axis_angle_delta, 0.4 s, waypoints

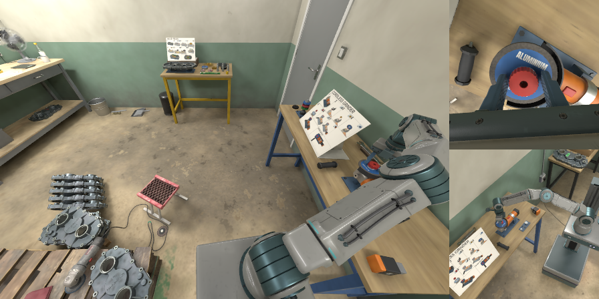R 362 -614 156, 1 0 -100, -90 -44 -1, 47. Base. Camera 5 139 703, 71 -10 -70, -14 -99 0

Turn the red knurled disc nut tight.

position: 0.0 0.0 0.0; rotation: 0.00 -0.01 -1.00 16.8; gripper: 2.4
base: 0.0 0.0 0.0
